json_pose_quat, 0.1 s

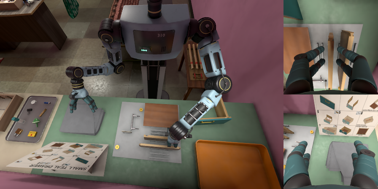R 411 -401 260, 64 6 -77, 9 -100 0, 112, tips 19 -66 131, 19 66 131, -19 66 131, -19 -66 131. L 518 130 122, -1 -1 -100, 100 -2 -1, 30, tips 19 23 131, 19 -23 131, -19 -23 131, -19 23 131. Base. Camera 660 11 947, -47 -9 -88, -8 99 -6
{"right": {"position": [0.411, -0.401, 0.260], "rotation": [0.015, -0.939, -0.041, -0.342], "gripper": 0.112, "thumb": [0.019, -0.066, 0.131], "index": [0.019, 0.066, 0.131], "middle": [-0.019, 0.066, 0.131], "ring": [-0.019, -0.066, 0.131]}, "left": {"position": [0.518, 0.130, 0.122], "rotation": [0.001, -0.713, -0.701, 0.005], "gripper": 0.030, "thumb": [0.019, 0.023, 0.131], "index": [0.019, -0.023, 0.131], "middle": [-0.019, -0.023, 0.131], "ring": [-0.019, 0.023, 0.131]}, "base": [0.000, 0.000, 0.000]}

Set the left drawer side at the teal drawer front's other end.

{"left": {"position": [0.519, 0.130, 0.105], "rotation": [-0.001, -0.713, -0.701, 0.004], "index": [0.019, -0.024, 0.131]}}
